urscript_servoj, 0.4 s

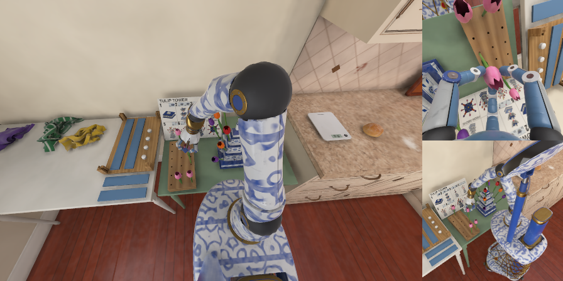R joints -18 20 10 121 22 33 -37, 402 242 248, 0 29 -96, 70 68 21, 29, tips 0 -23 146, 19 11 146, -20 11 146. Torso joints 593. Base. Camera 12 146 866, 57 -4 -82, -7 -100 0
servoj([-0.3096, 0.3553, 0.1712, 2.1106, 0.3814, 0.5821, -0.6390])
rq_move(203)
set_thumb([0.000, -0.023, 0.146])
set_index([0.019, 0.011, 0.146])
set_middle([-0.020, 0.011, 0.146])
set_torso([0.593])
set_base([0.000, 0.000, 0.0000])

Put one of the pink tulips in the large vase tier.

servoj([-0.4837, 0.3346, 0.0266, 1.9254, 0.0702, 0.8367, -0.3360])
rq_move(229)
set_thumb([0.000, -0.016, 0.143])
set_index([0.009, 0.005, 0.141])
set_middle([-0.010, 0.006, 0.142])
